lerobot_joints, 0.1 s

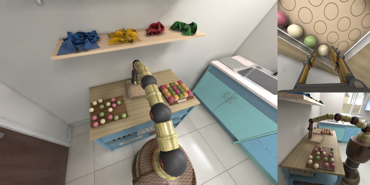R joints 4 66 10 35 6 64 -40, 899 -38 909, 11 8 -99, -56 83 1, 51. Torso joints 256. Base. Camera 57 168 1742, 60 -19 -77, -29 -96 0
{"j1.pos": 4.1, "j2.pos": 65.6, "j3.pos": 9.6, "j4.pos": 35.1, "j5.pos": 5.6, "j6.pos": 63.5, "j7.pos": -40.3, "grip.pos": 39, "t1.pos": 255.6, "forward.pos": 0.0, "left.pos": 0.0, "turn_left.pos": 0.0}

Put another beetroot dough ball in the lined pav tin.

{"j1.pos": 2.9, "j2.pos": 62.0, "j3.pos": 10.1, "j4.pos": 37.6, "j5.pos": 5.1, "j6.pos": 65.1, "j7.pos": -43.0, "grip.pos": 43, "t1.pos": 255.6, "forward.pos": 0.0, "left.pos": 0.0, "turn_left.pos": 0.0}
